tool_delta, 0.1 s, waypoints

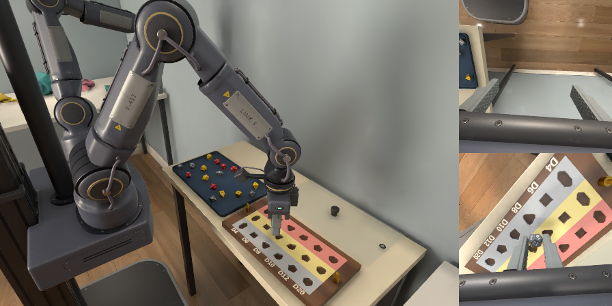R 103 506 516, 0 100 0, 10 0 100, 22. L -313 324 1129, 0 100 0, -53 0 85, 110. Base. Camera 1363, -1 49 87, 100 2 0

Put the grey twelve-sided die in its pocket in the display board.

R465432509500500518478 L500500500 B500500500
